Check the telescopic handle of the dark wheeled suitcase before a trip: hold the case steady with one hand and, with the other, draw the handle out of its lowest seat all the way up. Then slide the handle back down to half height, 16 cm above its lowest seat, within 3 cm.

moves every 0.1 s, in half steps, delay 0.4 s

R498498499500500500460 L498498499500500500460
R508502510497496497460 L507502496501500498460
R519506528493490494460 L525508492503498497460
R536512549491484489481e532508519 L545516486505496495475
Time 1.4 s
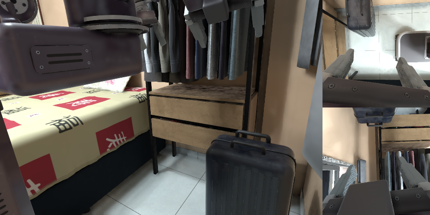C516 R538494350545561566413513548094e496393324 L496493440533593485429514431094e434398414

R552518568485478486500e548508530 L564522480508496492500
R559520580482474483500 L573524476509496490500
R562520583481472480500 L575526475509496488500
R560520583483472479500 L575526477509496488500
R558520582483472479500 L575526477509496488500
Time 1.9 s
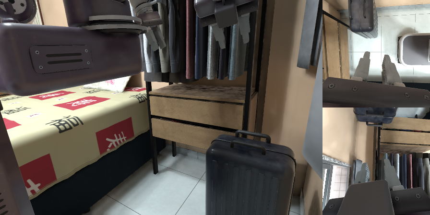C516 R546497360541563566409522536035e502395328 L505496437537592489431519430029e439401414

R560522583482472481500 L575526477509496488500
R560524583482472481500 L575526477509494488500
R560524583482474481500 L575528477509494488500
R560524583482474481500 L573530476509496488500
R561526581483472479500 L572530478509496488500
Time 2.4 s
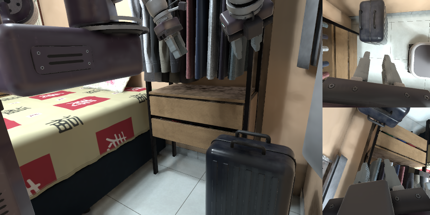C516 R563503383535568565409541506035e515402341 L526504431545589498436531430029e451409411

R561526581483472479500 L572530480509496488500
R559530580482472481500 L572534480509496488500
R559532580482472481500 L572536480509494488500
R559536580483474479500 L569540482509494488500
R557540578483474479500 L566542485510496486500
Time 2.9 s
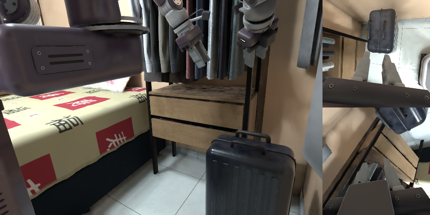C516 R580511406530573561420554476035e527412355 L546513425552585508442542431029e465420407

R550542568482472481500 L557542491512496487500
R541544555481472480500 L545540496511496489500
R529538539484476481500 L531534500509496490500
R516530525490482485500 L520524501507496491500
R507520512494490490500 L508514502
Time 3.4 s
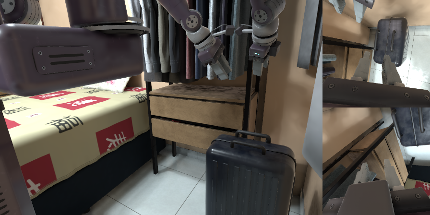C516 R596523427528578556439559447035e539427370 L565525421560578517449553432029e475438401

R501508504497496495500
L498500501501500498500
R498496499
hold
hold
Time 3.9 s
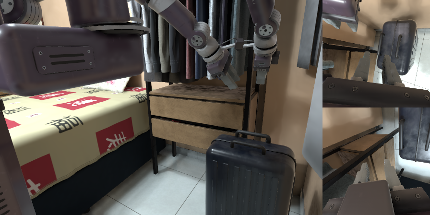C516 R601530433528580552454559434035e542436375 L570531421563575522454559434029e476450400

hold
L496496499
R494496498 L494496498
L494496498
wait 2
L496498499
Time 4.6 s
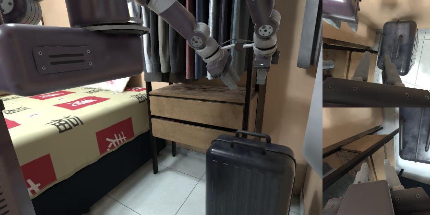C516 R601530433528580552454559434035e542435375 L570531421563574522454559434029e476450400

hold
R496502499 L496502499
R496512499e502516501 L496512499e496526499
R498524499e502530501 L498524499e496538499
R498534499e502540501 L498534499e500540500
R498540499e502544501 L496542499e502544501
R496550499e502552501 L496550499e500554500
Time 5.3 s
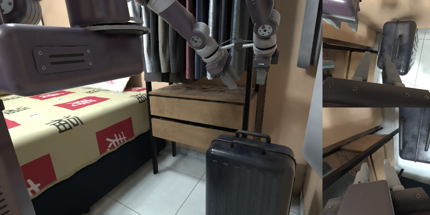C516 R600531433528580552454559434035e542437375 L570532421563574522454559434029e475452400

R496550499e502554501 L496552499e502556501
R498546499e502552501 L498548499e502552501
R498542499e502548501 L498542499501500498500e502546501
R498540499e502546501 L498538499e502544501
R498540499e502544501 L496540499e502544501
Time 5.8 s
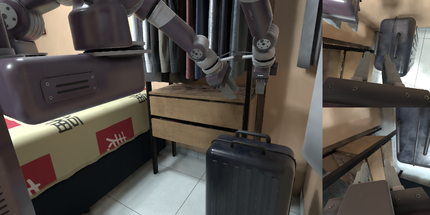C516 R600543433528580552454559434035e542449375 L570544421563574522454559434029e475465400

R496538499e502542501 L496538499e502542501
R496534499e500540500 L496534499e502538501
R498536499e500542500 L498536499e502540501
R498536499e502542501 L498536499e502542501
R498538499e502542501 L498538499e502542501
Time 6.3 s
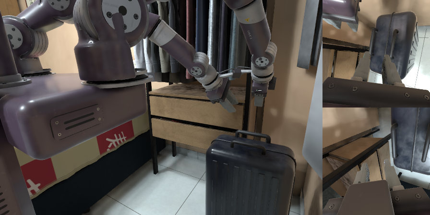C516 R600555433528580552454559434035e542461375 L570556421564574522454559434029e475477399

R496534499e500540500 L496536499e502540501
R496536499e500542500 L496538499e502542501
R498540499e502544501 L498540499e502544501
R498538499e502544501 L498536499e502542501
R498536499e500542500 L498536499e500540500
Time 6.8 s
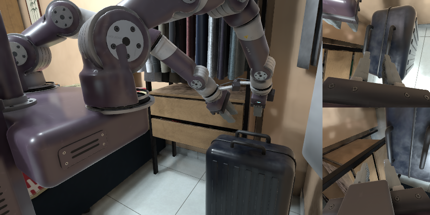C516 R600566433528580552454559434035e542471375 L570566421564574522454559434029e475487399

R496536499e500542500 L496538499e502542501
R498536499e502540501 L496536499e502540501
R498530499e502536501 L498528501e502532501
R499520498e499528498 L498518499e499524502
L496510499
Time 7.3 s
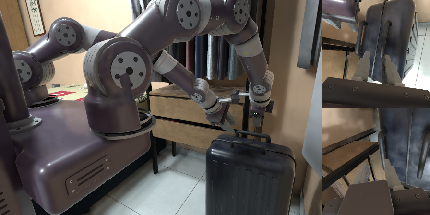C516 R600576433528580552454559434035e542482375 L570577421564574522454560434029e475499399

R496500499
hold
L498500499
hold
hold
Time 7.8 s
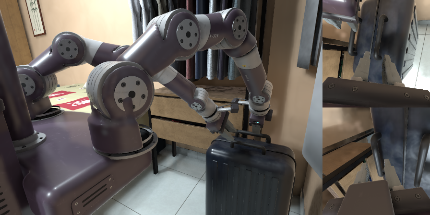C516 R600582433528580552454559434035e542488375 L570583421564574522454560434029e475503399

R503510505 L506508502
R510528515 L522524504
R514544525 L531536507
R515548529 L536540512
R513542527 L530536510
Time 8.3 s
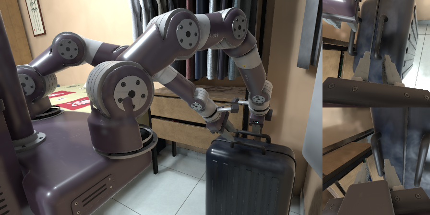C516 R601583433528580552454559434035e542489375 L570584421564574522454560434029e475505400

R511532522 L523528508
R506518514 L515516506
R504510509 L507510504
L504504501
hold
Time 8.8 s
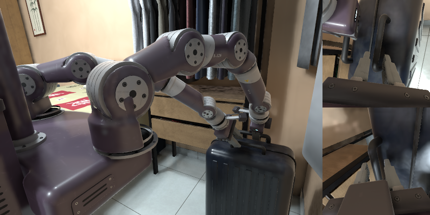C516 R605595440528581552454559433035e545503380 L579594423563574522454559434029e481520401

hold
R498500499502502501465 L496498499500500500471
hold
R498500499500500500500
R498498499 L498496499
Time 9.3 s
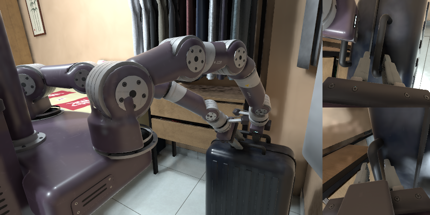C516 R605596441528580552454559434035e545505380 L581596424564574522454559434029e481525401

hold
hold
R498486499
R498470499
R498442499
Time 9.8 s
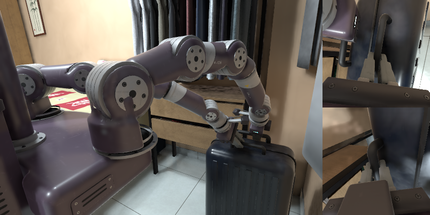C516 R605597441528580553454559434017e545505380 L581596424563574522454559434014e481525401

R498422501
R498402501
R498390501
R498384501
R498384501
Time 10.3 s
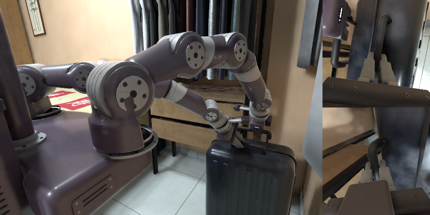C516 R606588441528581552453559434017e544497380 L581596424563574522454559434014e481525401

R498376501
R498378501
R498382501
R498384501
R500382500
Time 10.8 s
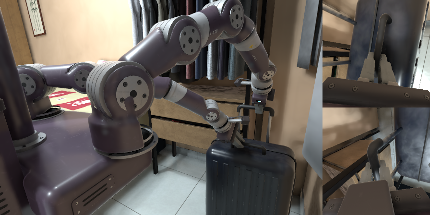C516 R605559441529581551453558434017e539478376 L581596424563574522454559434014e481525401

R499386502
R500396500
R500410500
R500428500
R500444500
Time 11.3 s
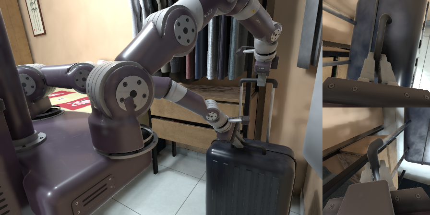C516 R605530441528581551453558434017e533467372 L581596424563574523454559434014e481525401

R500458500
R500470500
R500482500
hold
R498482499
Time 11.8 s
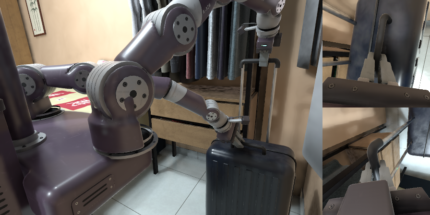C516 R605514441528581552453558434017e532464371 L581596424563574522454559434014e481525401

hold
R498484499
R498500499
R498522499
R498558499
R500590500
R501600498
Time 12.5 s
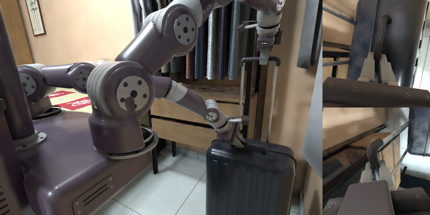C516 R605514441528581552453559434017e532464371 L581596424563574522454559434014e481525401

R499598498
R497598497
R497596497
R497586497
R497572497
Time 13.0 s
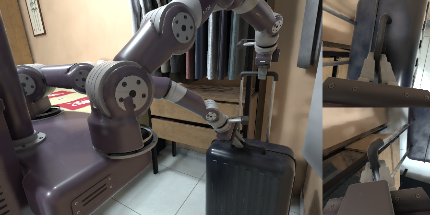C516 R605533441529579554454561435017e534467372 L581596424564574522454560434014e481525401

R497556497
R497540497
R497524497
hold
hold
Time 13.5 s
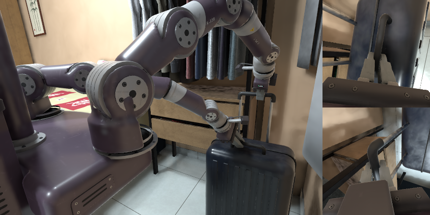C516 R606553441529579554454560435017e538475375 L581596424564574522454560434014e481525401

hold
R496492499500500500500
hold
R498492499
hold
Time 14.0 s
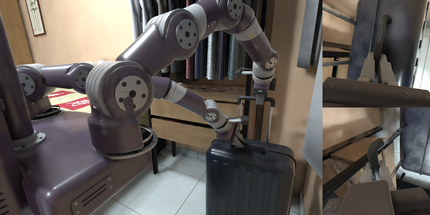C516 R606555441528580553454560435017e538477375 L581596424564574522454560434014e481525401

R497490497
hold
R496492499
hold
hold
R498500499500500500518 L496496499502500501515
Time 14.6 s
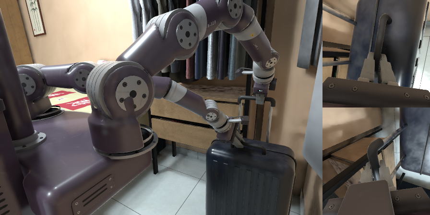C516 R606554441528580553454560435017e538476375 L581596424564574522454559434014e481525401

hold
hold
R496500499
R495498496 L492494498
R492496492498500499500 L485484496
R488484482 L477470494
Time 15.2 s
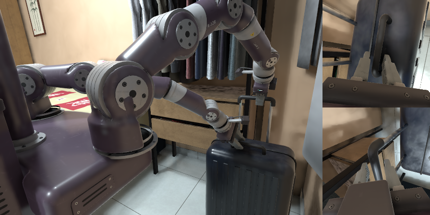C516 R606554441528580553454560435035e538476375 L581595424563574523454560434029e481525401

R482466474 L468460489
R480452468500500500540 L461454485500500500540e471442492
R478446465500500500540 L455448483500500500540
R478442465500500500540 L452446485500500500540e459448491
R479442463500500500518 L452448485499500502532e455454490
